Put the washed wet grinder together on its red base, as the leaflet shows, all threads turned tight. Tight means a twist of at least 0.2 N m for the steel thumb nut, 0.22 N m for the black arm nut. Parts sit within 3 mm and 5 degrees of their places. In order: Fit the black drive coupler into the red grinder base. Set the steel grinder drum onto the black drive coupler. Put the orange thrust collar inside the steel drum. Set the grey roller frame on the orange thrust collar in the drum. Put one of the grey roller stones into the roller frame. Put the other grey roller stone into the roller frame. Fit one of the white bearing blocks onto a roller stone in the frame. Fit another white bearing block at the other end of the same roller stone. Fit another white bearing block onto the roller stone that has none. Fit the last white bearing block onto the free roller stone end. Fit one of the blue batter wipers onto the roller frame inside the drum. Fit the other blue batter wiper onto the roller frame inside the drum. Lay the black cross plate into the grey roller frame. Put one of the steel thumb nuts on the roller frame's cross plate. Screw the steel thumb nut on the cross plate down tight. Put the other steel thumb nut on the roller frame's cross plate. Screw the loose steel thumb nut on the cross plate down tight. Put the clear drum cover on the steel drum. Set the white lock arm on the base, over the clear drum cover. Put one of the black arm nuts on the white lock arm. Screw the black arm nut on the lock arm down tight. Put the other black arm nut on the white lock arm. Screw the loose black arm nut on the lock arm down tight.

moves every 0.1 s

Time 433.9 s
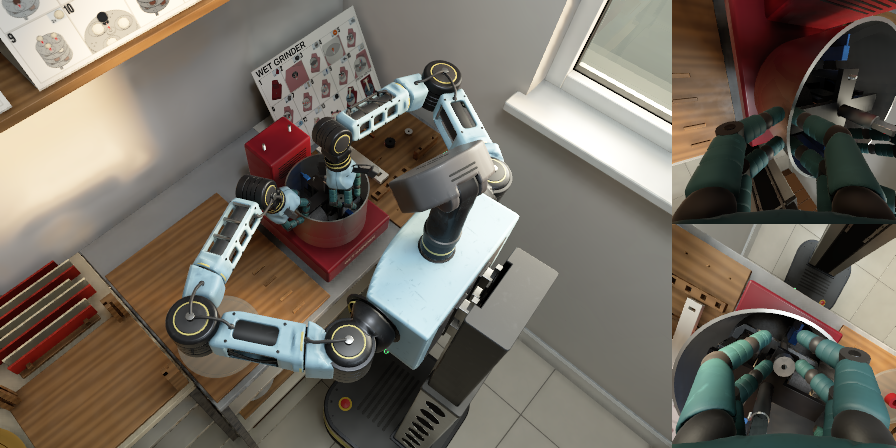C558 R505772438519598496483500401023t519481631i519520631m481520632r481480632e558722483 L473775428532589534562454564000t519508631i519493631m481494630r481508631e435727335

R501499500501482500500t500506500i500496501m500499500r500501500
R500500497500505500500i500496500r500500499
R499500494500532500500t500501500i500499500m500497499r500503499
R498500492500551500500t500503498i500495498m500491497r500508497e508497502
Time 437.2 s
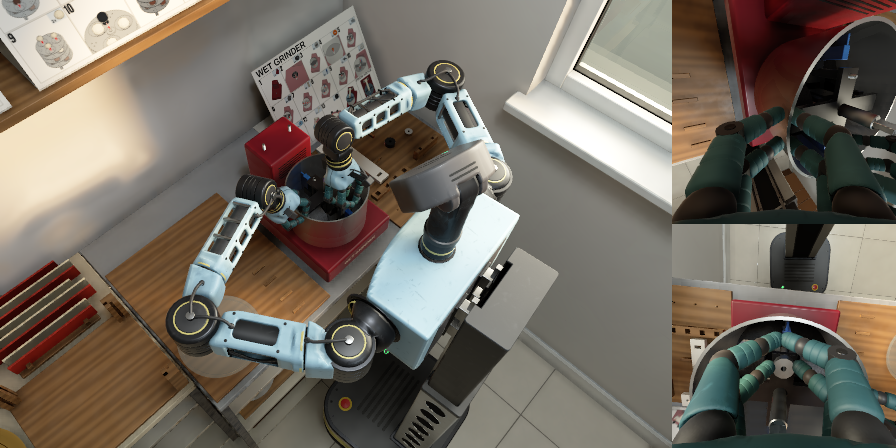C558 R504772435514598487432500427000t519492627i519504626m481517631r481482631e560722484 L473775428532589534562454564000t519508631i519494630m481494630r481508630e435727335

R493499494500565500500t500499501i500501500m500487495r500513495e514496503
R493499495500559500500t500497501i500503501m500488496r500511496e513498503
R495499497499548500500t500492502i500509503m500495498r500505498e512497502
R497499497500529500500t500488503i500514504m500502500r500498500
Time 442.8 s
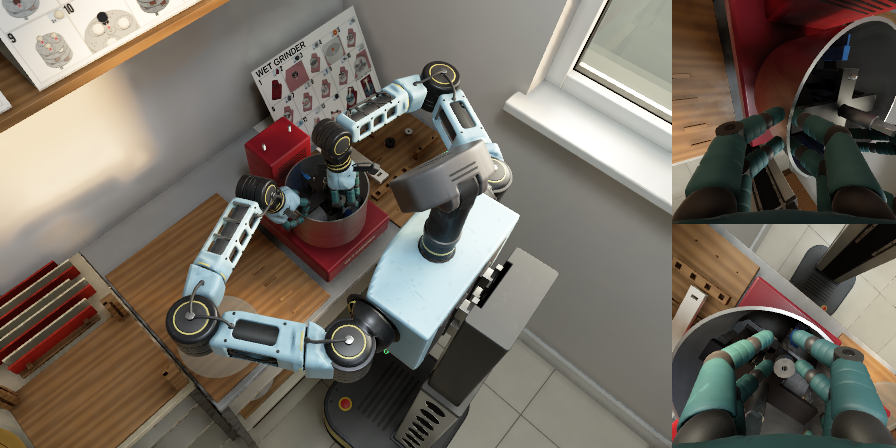C558 R505772438519598497487500401018t519482631i519516631m481520631r481481632e557722483 L473775428532589534562454564000t519508631i519494630m481494630r481507630e435727335

R499500493500540500500t500511495i500483492m500481492r500520492
R497500492500555500500t500516492i500476487m500473487r500528486e511496503
R496500492500563500500t500512495i500482490r500526487
R494499492500565500500t500504498i500493496m500478490r500521490
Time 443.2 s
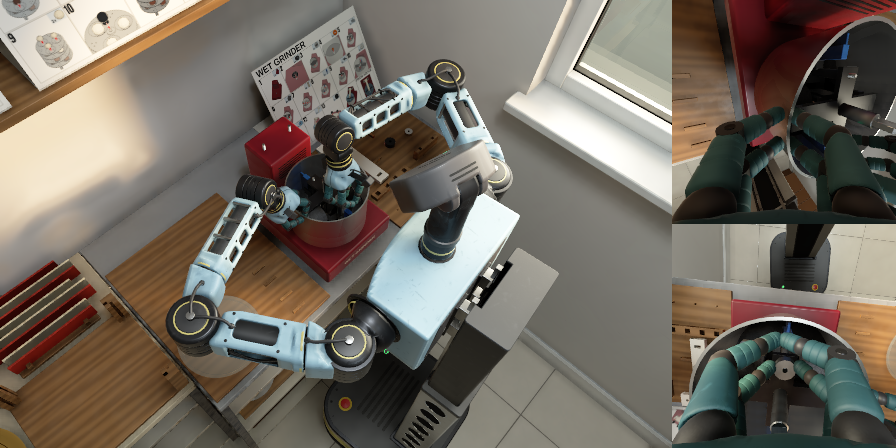C558 R504772435514598487432500427000t519492627i519503625m481518630r481484630e560722484 L473775428532589534562454564000t519508631i519494630m481494630r481508630e435727335

R493499494500565500500t500497502i500503502m500488496r500511496
R493499495500559500500t500496501i500505502m500489496r500510496
R494500497499548500500t500492502i500510503m500495498r500504498
R496500498499533500500t500489503i500516504m500502500r500497500
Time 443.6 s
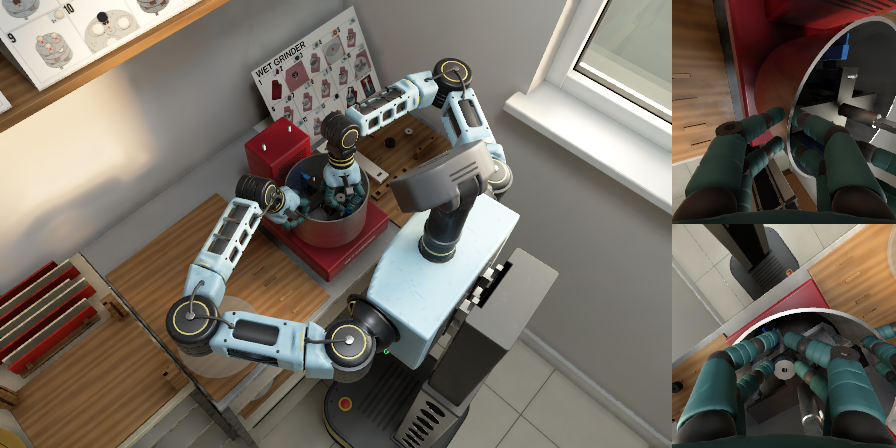C558 R501772434503598481401500484008t519485629i519510628m481519630r481482631e564722485 L473775428532589534562454564000t519508631i519494630m481494630r481508630e435727335

R498500498500518500500t500489503i500516504m500504501r500495501
Rt500494502i500511503m500504501r500495501
R500499498i500505501m500504500r500496500
Rm500502500r500498500
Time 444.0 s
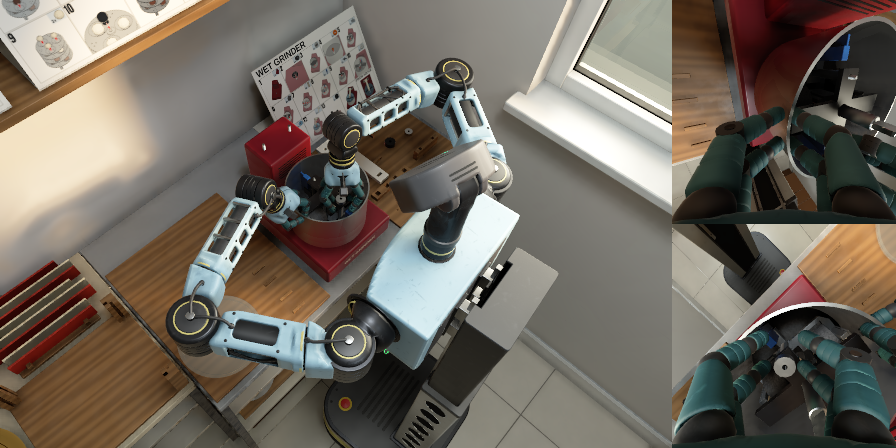C558 R501772434501598481400500494028t519477631i519522631m481523631r481477631e565722485 L473775428532589534562454564000t519508631i519494630m481494630r481507630e435727335

hold
R501499498500499500500m500499500
R501499499500494500500
R502499499500485500500e498499500
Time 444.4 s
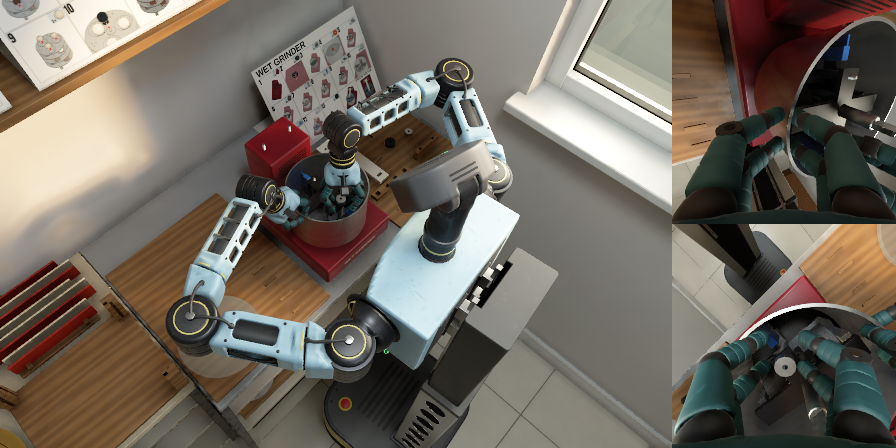C558 R501772434502598481400500491029t519477631i519522631m481523631r481477631e565722485 L473775428532589534562454564000t519508631i519494630m481494630r481507630e435727335

R504500500500468500500
R507500500500451500500 L500498499
R508500502500439500500e486501497
R507499503500434500500e484500496
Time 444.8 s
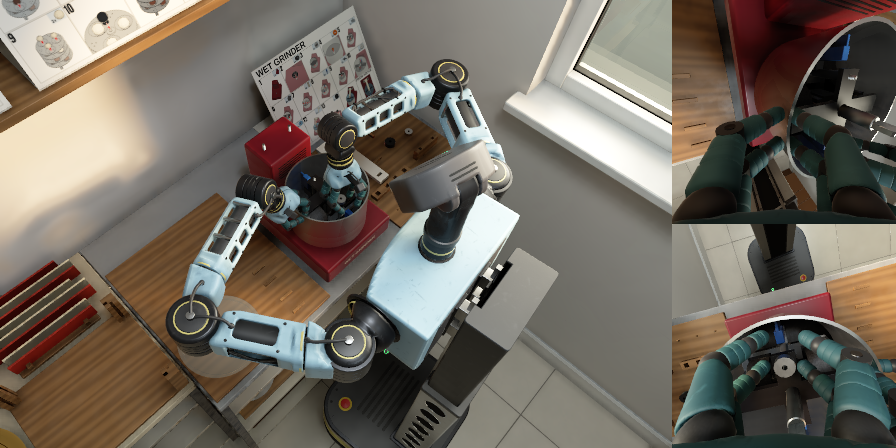C558 R504772435512598485421500439029t519477631i519523631m481523631r481477631e562722484 L473775428532589534562454564000t519508631i519494630m481494630r481507630e435726336

R506499505500432500500e484501496
R505499506501434500500t500506500i500495500m500495500r500505500e485502496
R503499506501444500500e489500497
R502500504501458500500t500506500m500495500r500505500
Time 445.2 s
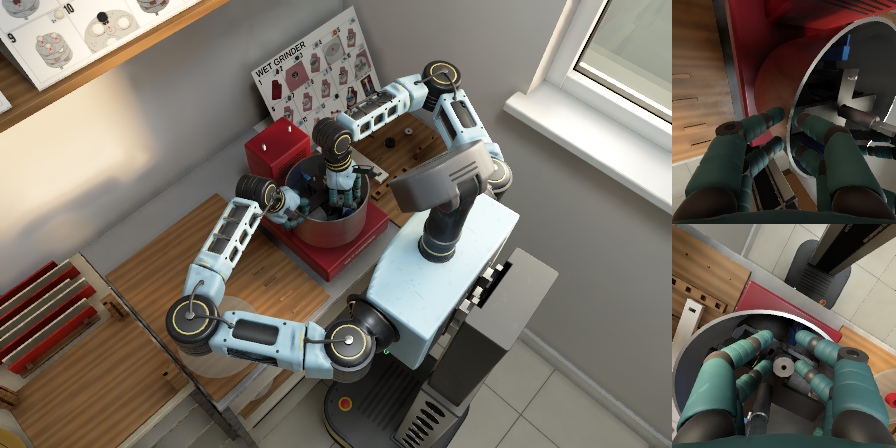C558 R505772438518598496482500402020t519482631i519519631m481519631r481480631e558722483 L473775428532589534562454564000t519508631i519494630m481494630r481507630e435726336

R501500501500482500500t500504500i500495500m500495500r500505500
R501500498500506500500t500503499i500496499m500496499r500505499 Lt500481490r500468475
R500499495500532500500t500507497i500490496m500488496r500513495
R498499492500551500500t500511495i500484493m500481492r500519492
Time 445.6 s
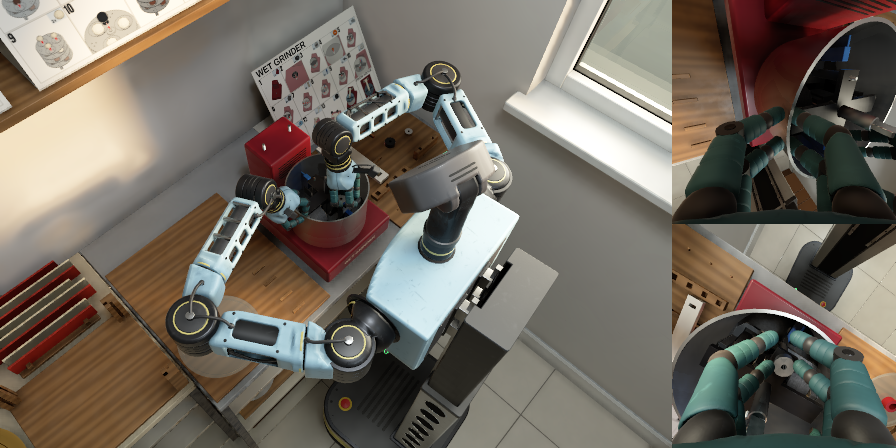C558 R505772437518598495473500404006t519489630i519512629m481518631r481482631e557722483 L473775428532589534562454564000t519508631i519494630m481494630r481507630e435727336

R497499492500562500500t500508496i500488495m500484493r500517493e510497502
R496500492500566500500t500503499i500495498m500485494r500515494
R494500493500567500500t500492503i500509504m500497500r500503500
R493499494500566500500t500486503i500516504m500504500r500496500
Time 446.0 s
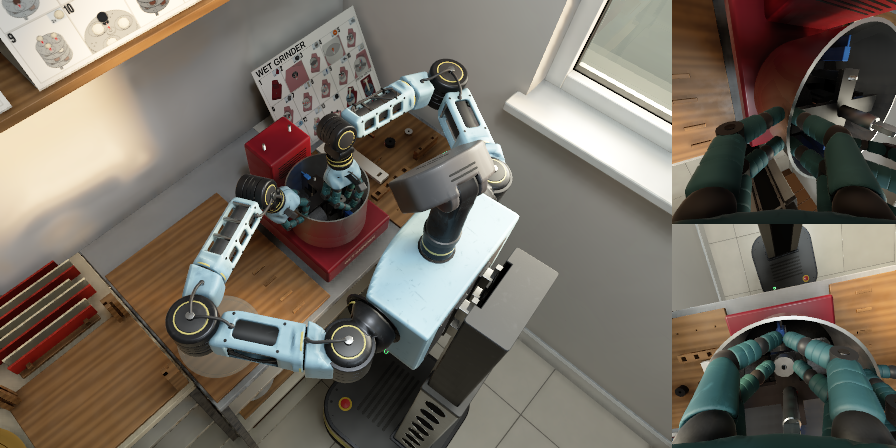C558 R503772434509598484413500450004t519489629i519509628m481518631r481482631e561722484 L473775428532589534562454564000t519508631i519494630m481494630r481507630e435726336

R494499496499557500500t500486503i500516504m500506500r500494500
R495499497499542500500t500491501m500506500e510497502
R499500498499518500500m500503500r500497500
R502500499500494500500r500499500
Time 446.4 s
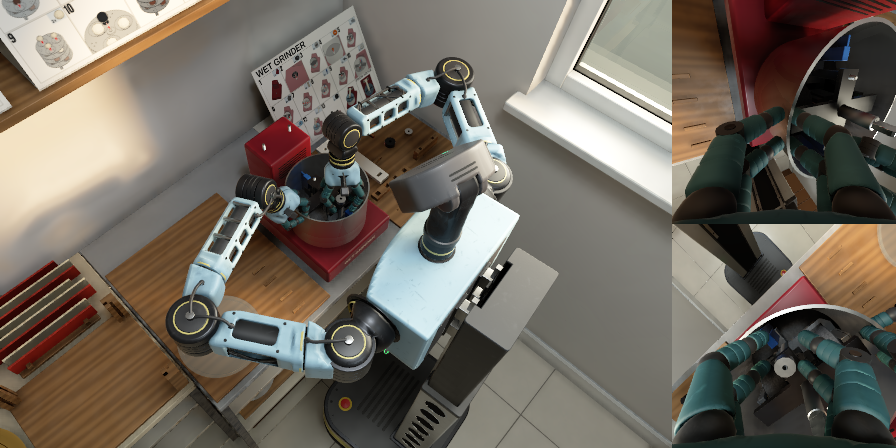C558 R501772434502598481400500491029t519477631i519522631m481524631r481477631e565721485 L473775428532589534562454564000t519508631i519494630m481494630r481507630e435726336

R505500500500468500500m500499500
R506499501500449500500
R507499503500438500500e485502497
R507499504500434500500e484500496
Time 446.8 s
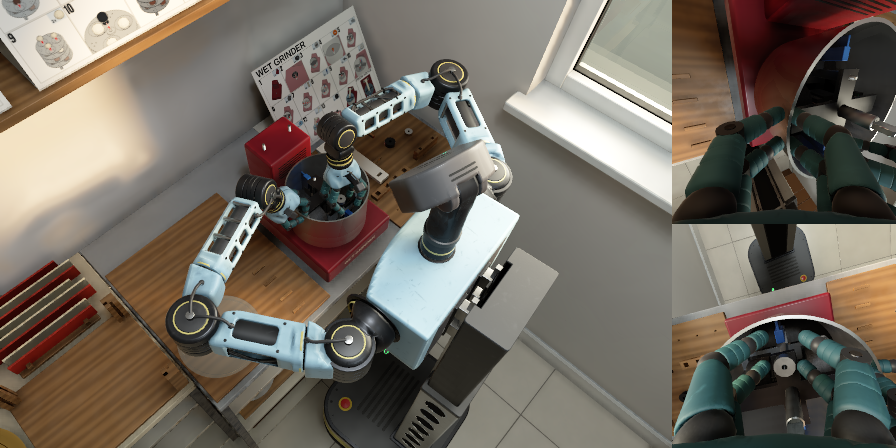C558 R503772435512598485421500438029t519477631i519523631m481523631r481477631e562722484 L473775428532589534562454564000t519508631i519494630m481494630r481507630e435726336

R507500505500433500500e485500496
R506500506501434500500t500505500i500495500m500495500r500505500e486500496
R504500506501444500500
R502499504501458500500t500505500i500494500m500495500r500505500
